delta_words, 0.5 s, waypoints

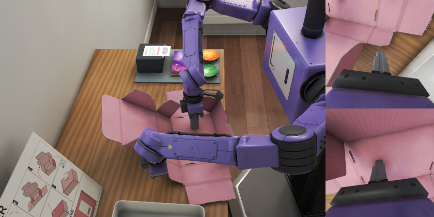R 48 965 931, 1 100 -9, 13 -9 -99, 0. L -72 895 687, 1 94 35, 14 35 -93, 0. Base. Camera 980, -5 68 73, 100 7 0

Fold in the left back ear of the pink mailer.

R down 5 away 1 tipaway 0 open 1 L right 39 down 50 away 4 tipright 2 B500500500
